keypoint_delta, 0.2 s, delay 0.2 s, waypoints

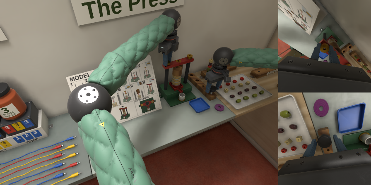R 373 659 702, 0 100 0, -93 0 -37, 56. L 116 487 735, 0 100 0, 61 0 79, 27. Base. Camera 725, -4 69 73, 100 6 0

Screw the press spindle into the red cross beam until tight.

R499500500500500500500501500 L500500499510501468490500529 B500500500
